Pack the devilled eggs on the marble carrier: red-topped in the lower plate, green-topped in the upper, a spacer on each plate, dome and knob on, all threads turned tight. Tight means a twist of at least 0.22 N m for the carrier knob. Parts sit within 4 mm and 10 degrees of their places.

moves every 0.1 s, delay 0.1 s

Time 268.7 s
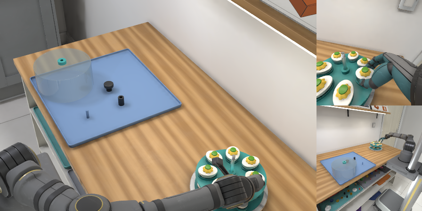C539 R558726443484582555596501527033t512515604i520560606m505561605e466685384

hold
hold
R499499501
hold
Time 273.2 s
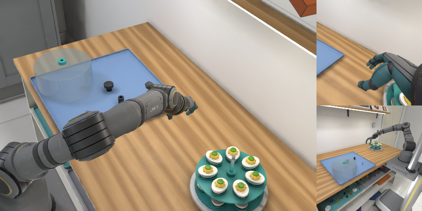C539 R514718509481593533586500550048t513509604i520570605m505569605e465650414

R453510551492494495500e489488550
R453511551492493494500e490494550
R453512550492493494500e492500549
R453514549492493494500e493506548
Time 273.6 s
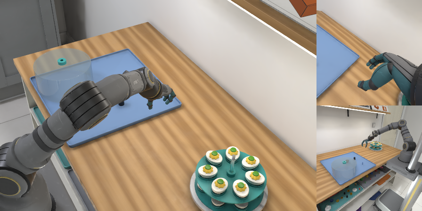C539 R498722526485596522583500556048t513509604i520570605m505569605e461646431

R453516549492493494500e493511549
R453518549492493493500e493516550
R453519548492493493500e491520550
R455521545492493493500e489524549
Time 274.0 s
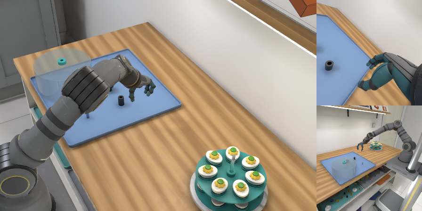C539 R482728543490599512578500563048t513509604i520570605m505569605e459649448

R459523540492493493500e487526546
R469524530494494494500
R478523521496495495500
R489516511
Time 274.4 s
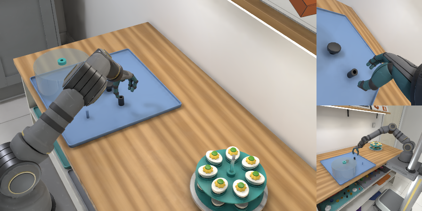C539 R468736557497600502572501569048t513509604i520570605m505569605e455657464

R495508505499499498500
hold
R500500499
hold
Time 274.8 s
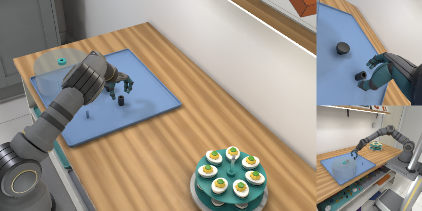C539 R465740560500600499571500571048t513509604i520570605m505569605e453660468

hold
R501506498501500501500t500506500i500495500m500495500
R501513498
R501519498t500506500i500495500m500495500
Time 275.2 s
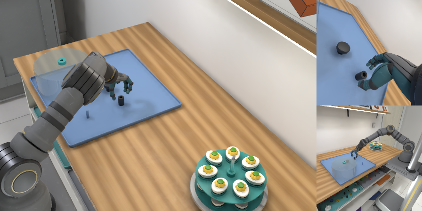C539 R465741560500600500571500571043t513512604i520567605m505567605e453660468

R501519498t500501500i500499500m500499500
R501513499t500502500i500499500m500499500
Rt499499500
Rt500501500i500499500m500499500
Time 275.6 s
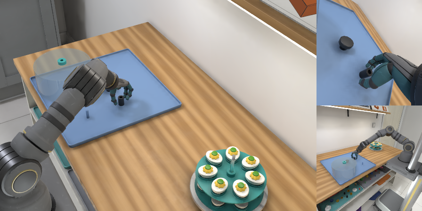C539 R465747559500600500571500571036t513515604i520564605m505564605e454663469

Rt500501500i500498500m500498500
Rt500502500i500499500m500499500
Rt500502500i500499500
hold
Rt500502500i500499500m500499500
R501499498t500499500i500501500m500501500
Rt500499500i500499500m500500501
hold
